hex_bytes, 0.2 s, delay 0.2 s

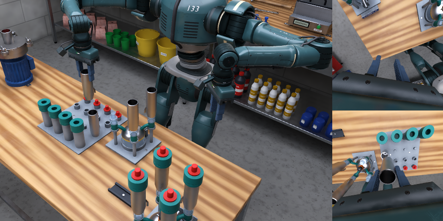R -282 656 1054, 0 100 0, -85 0 52, 42. L 190 643 831, 0 100 0, -27 0 96, 38. Base. Camera 949, 2 61 79, 100 -4 0

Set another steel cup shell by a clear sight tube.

7D65EF7C98137FD95DB66800800800800800800A7B800800800
